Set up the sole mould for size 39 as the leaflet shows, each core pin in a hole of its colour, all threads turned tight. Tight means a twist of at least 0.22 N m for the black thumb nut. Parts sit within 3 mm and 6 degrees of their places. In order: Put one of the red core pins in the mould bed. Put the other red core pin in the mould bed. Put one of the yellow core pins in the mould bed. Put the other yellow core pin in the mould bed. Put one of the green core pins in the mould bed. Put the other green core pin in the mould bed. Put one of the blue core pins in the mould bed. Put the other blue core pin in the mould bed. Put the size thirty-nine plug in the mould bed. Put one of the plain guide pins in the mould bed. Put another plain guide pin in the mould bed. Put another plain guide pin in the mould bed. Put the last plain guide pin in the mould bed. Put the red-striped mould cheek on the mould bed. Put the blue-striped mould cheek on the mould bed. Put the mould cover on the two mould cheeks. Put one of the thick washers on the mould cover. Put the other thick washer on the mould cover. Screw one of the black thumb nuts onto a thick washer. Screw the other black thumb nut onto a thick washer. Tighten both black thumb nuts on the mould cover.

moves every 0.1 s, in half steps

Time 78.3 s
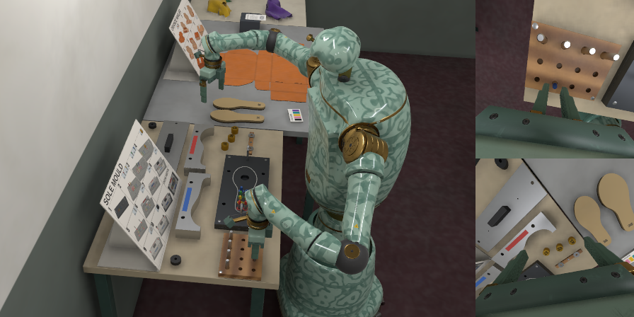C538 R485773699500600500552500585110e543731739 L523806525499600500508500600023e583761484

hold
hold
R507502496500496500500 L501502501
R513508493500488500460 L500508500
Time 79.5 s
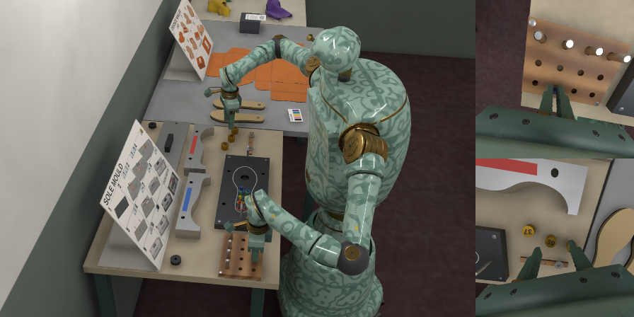C538 R503801689500600500467500594052e551739742 L523811525499600500508500600009e584764485

R525554483500470500500
R513538490500486500500
R506518497
R503504500
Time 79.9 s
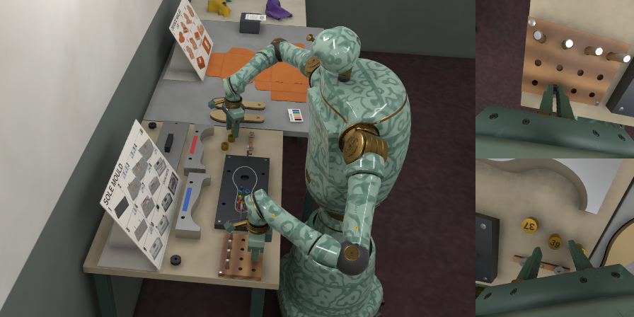C538 R505808687500600500457500590052e551742742 L523811525499600500508500600009e584764485

hold
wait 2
L500496500
L500480503
L502464510
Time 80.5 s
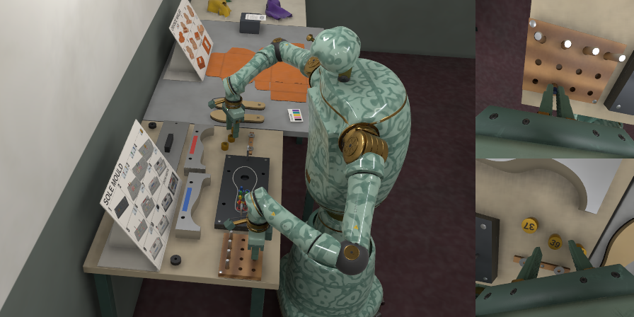C538 R505808687500600500457500590052e551742742 L523808526499600500508500600009e583763484

L499464535e472496506
L498470562e454508519
L497476586e434512528
L496478602e420508539
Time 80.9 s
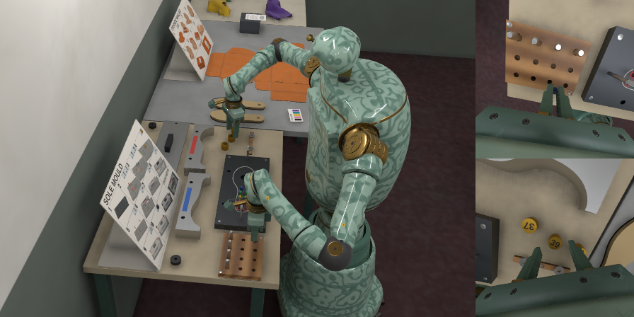C538 R505808687500600500457500590052e551742742 L522802541499600500508500600009e573763488

L496478608e414504548
L496478608e413498555
L496478608e413494560
L496478608e416488569
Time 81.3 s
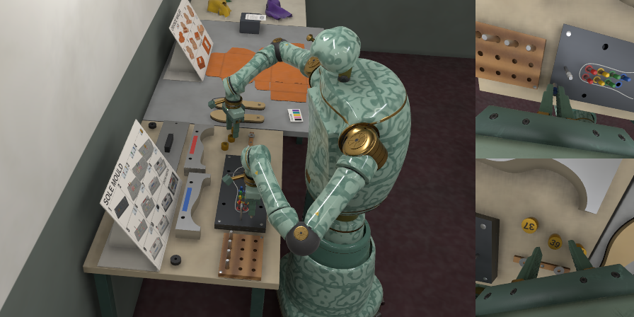C538 R505808687500600500457500590052e551742742 L521797565499600499508501600009e553763500

L497480609503498500500e422488577
L497484609e429490584
L497496609e442498591
L496510605e457510592
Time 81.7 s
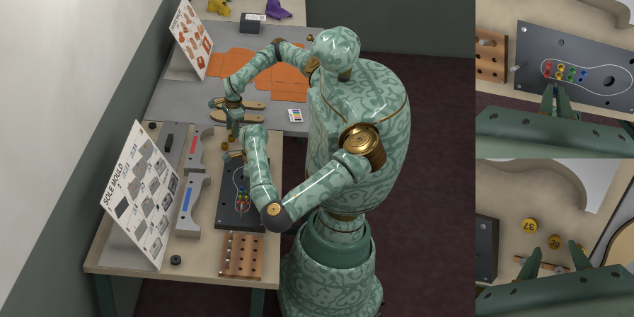C538 R505808687500600500457500590052e551742742 L520795589499600499508501600009e537760518

L496522593e476524585
L497532578e492532574
L499538547e509538545
L500538520e519540521
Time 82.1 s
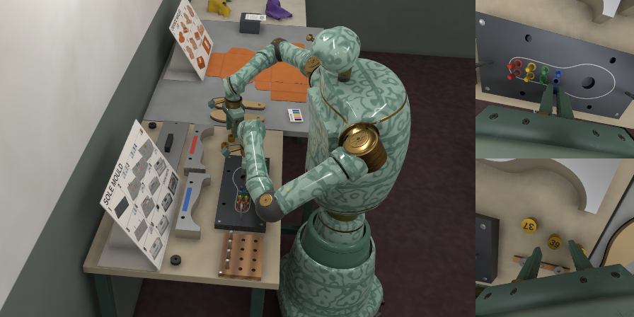C538 R505808687500600500457500590052e551742742 L519802603499600500508500600009e534766534

L500526506
L500508500500500500500
hold
hold
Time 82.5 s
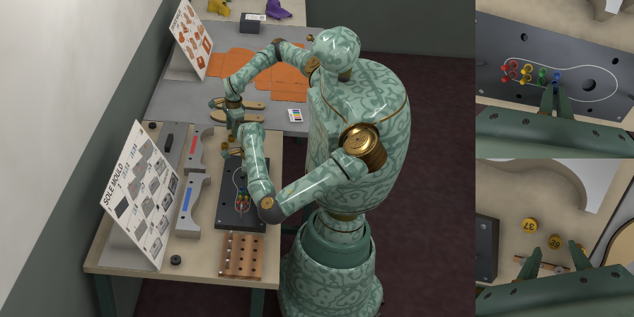C538 R505808687500600500457500590052e551742742 L519804603499600500508500600009e535769535

L499504499
L499506499
L500508500
L500510500
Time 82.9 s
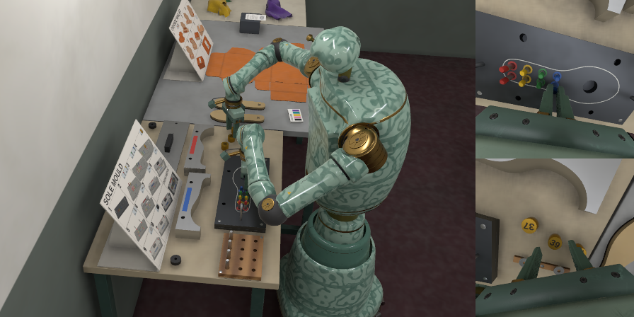C538 R505808687500600500457500590052e551742742 L519806603499600500508500600009e536770535

L501512499
L500514500
L500514500
L500510500
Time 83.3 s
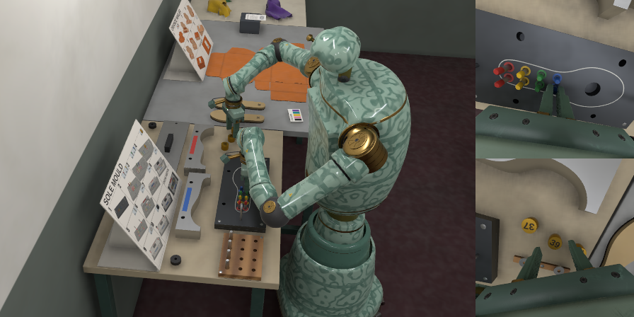C538 R505808687500600500457500590052e551742742 L519809603499600500508500600009e538772535

L500506500
hold
hold
R497512500 L500504500500500500512
R496522501
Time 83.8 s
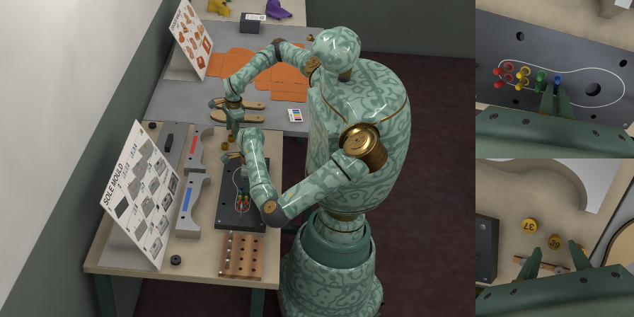C538 R505809687500600500457500590052e551742741 L519809603499600500508500600013e538772535

R497522500
R500516500 L500496500
R501512499 L501474499
R501508499 L501452493e479466490
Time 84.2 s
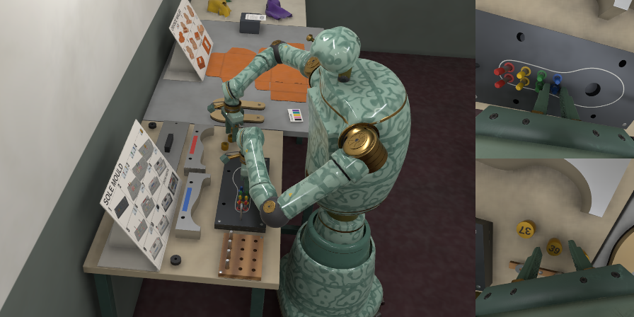C538 R505814687501600500457500590052e551744741 L519808603499600500508500600021e537771535

L495436476e476452476
R500500500500500500460 L490430456500500500504
R500498500500500500460 L484436434
R501498499500500500465 L478448414e509456425
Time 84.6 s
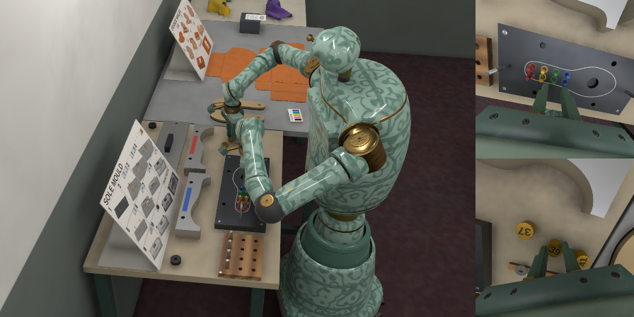C538 R504814687501600500457501590028e550744741 L516793594498600500508500600025e533759525

L476458404e523470422
L476464401e530474423
L476476398e536474423
L475492397e544480426
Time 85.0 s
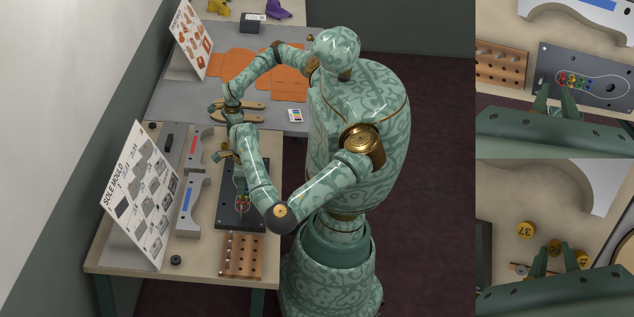C538 R505814687501600500457501590028e550744741 L511786572499600501508500600025e540753508

L473512399e552502439
L476532404e556526454
L481552420e553544471
L485564438e548550488
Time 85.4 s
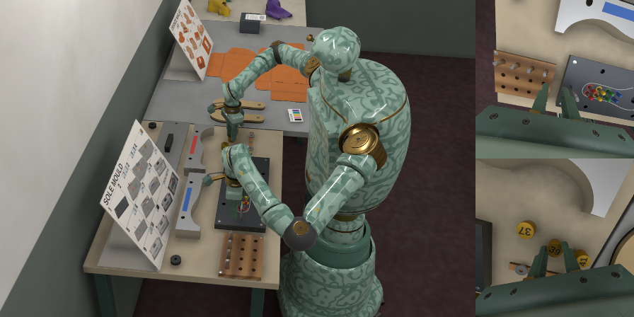C538 R505814687501600500457500590028e550744741 L506792552499600501508499600025e552758498

L492558465e534544500
L498544487e520534505
L499526499
L500508500
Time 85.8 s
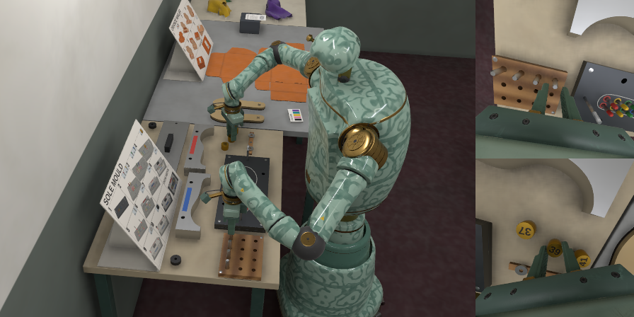C538 R505814687501600500457500590028e550744741 L505802547499600500508500600025e557765498

hold
hold
hold
hold
R498478493
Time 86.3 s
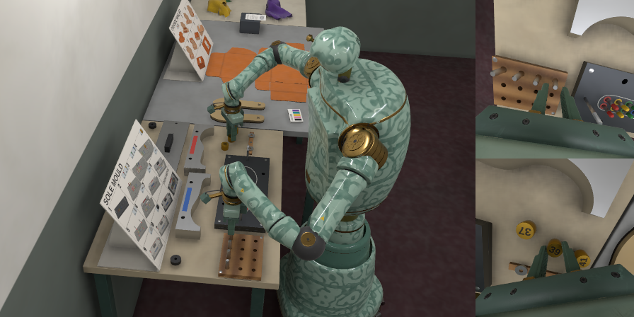C538 R505814687501600500457500590028e550744741 L505802547499600500508500600025e557765498

R496460482500498500500
R490458456500496500500
R485462429500496500500
R486474408500494500500
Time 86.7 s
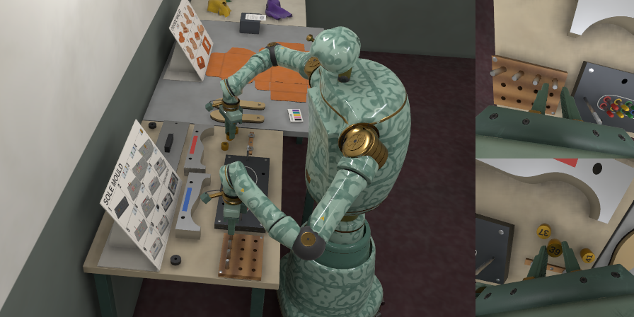C538 R502806677500600500455500590028e544746737 L505802547499600500508500600025e557765498

R490488398500492500500
R499492395500490500500
R510492395499490501500
R520494397497490500500
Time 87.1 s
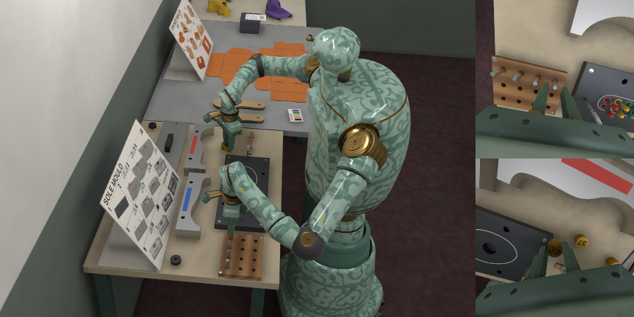C538 R502804655500600500449500586028e528751722 L505802547499600500508500600025e557765498

R527494398499490499500
R536494401500490500500
R544494406499490501500
R547494417499492501500
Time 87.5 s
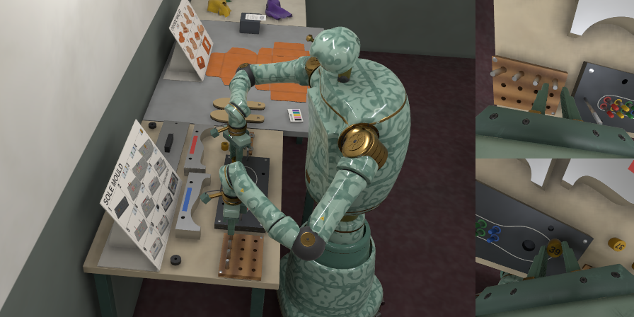C538 R510803633500600500443500582028e517753704 L505802547499600500508500600025e557765498

R543498433499494499500
R532506456
R520512477e500518477
R510510490
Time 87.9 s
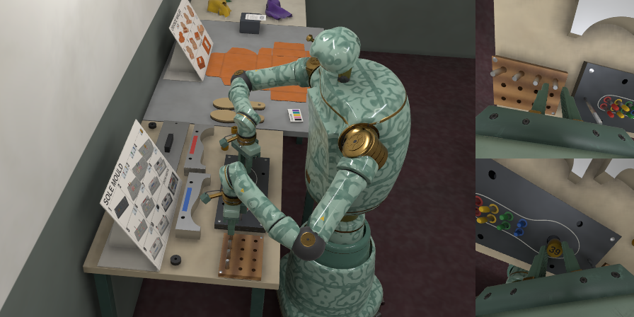C538 R517804622501600500441501580028e513755694 L505802547499600500508500600025e557765498

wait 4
R501498501
hold
R501498501
hold
